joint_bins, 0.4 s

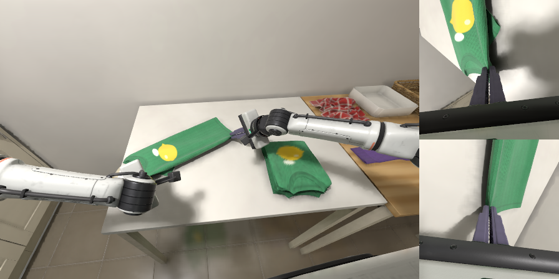R joints 66 52 -88 95 48 -40 -50, 615 -221 32, 61 23 -76, 71 26 65, 3. L joints 85 25 -119 117 35 -87 37, 479 146 32, 62 22 -75, -71 -26 -66, 4. Torso joints 350. Base. Head -12 47. Camera 148 -17 539, 67 -14 -73, -21 -98 0

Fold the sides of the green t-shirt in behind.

122 137 129 138 116 133 135 2 127 121 122 132 125 120 139 0 125 128 128 128 128 128
